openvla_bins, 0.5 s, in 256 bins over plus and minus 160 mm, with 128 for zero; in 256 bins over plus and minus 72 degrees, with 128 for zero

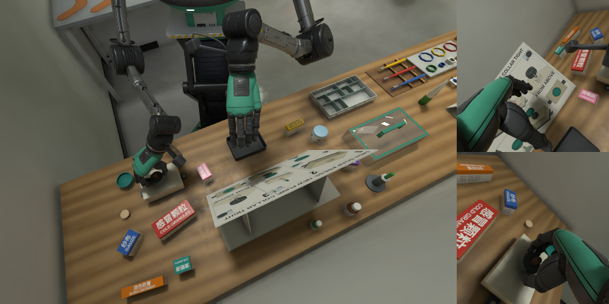R -236 83 685, 3 46 89, -83 51 -23, 36, tips 15 21 124, 24 72 126, 6 72 125, -10 40 66, -21 39 59. L 20 -73 544, 5 45 89, 0 -89 45, 96, tips 15 12 123, 21 -106 124, 4 -106 125, -13 -107 122, -28 -104 102. Base. Camera 1517, -4 -46 -89

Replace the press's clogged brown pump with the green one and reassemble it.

128 129 127 125 85 44 50 129 143 121 127 120 126 128 120 125 128 128 125 129 129 125 128 128 128 128 128 128 255 128 128 128 128 128 128 128 128 128 128 128 128 128 128 128 128 128 128
